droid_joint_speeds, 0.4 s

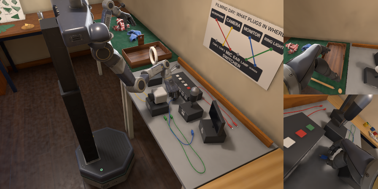R joints 8 35 -44 54 -11 -93 117, 540 -208 43, 8 1 -100, 7 -100 -1, 19, tips 15 30 124, 24 64 125, 6 64 125, -10 40 66, -22 39 59. L joints 34 30 0 124 21 -112 25, 441 331 361, 24 -35 -91, -82 -57 0, 96, tips 15 12 123, 21 -106 124, 4 -106 125, -13 -107 122, -28 -104 102. Torso joints 732. Base. Camera -93 -1088 1011, 30 68 -67, 91 -41 -1

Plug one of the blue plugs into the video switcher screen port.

[0.35, -0.06, 0.08, 0.17, 0.25, 0.33, -0.65, 0.80, 0.000, 0.000, 0.000, 0.000, 0.000, 0.000, 0.000, 0.000, 0.000, 0.000, 0.000, 0.000, 0.000, 0.000, 0.000, 0.00, 0.00, 0.00, 0.00, 0.00, 0.00, 0.00, 0.00, 0.000, 0.000, 0.000, 0.000, 0.000, 0.000, 0.000, 0.000, 0.000, 0.000, 0.000, 0.000, 0.000, 0.000, 0.000, 0.000, 0.000, 0.000, 0.000]
